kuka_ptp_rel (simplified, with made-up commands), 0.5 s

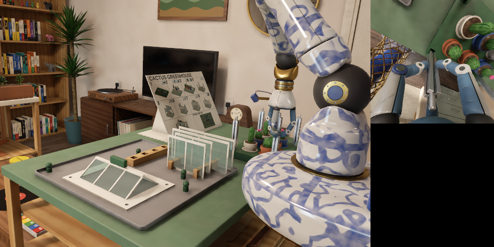R joints 3 37 -61 125 48 46 -6, 281 -293 128, 0 0 -100, 1 -100 0, 16, tips 0 -16 145, 15 8 145, -14 7 146. Torso joints 589. Base. Camera -59 727 410, 56 -79 -25, -80 -59 6

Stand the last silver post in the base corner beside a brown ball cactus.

PTP_REL {A1 0.82, A2 2.29, A3 3.00, A4 1.25, A5 3.63, A6 -4.09, A7 -0.05}
GRIP(1.1)
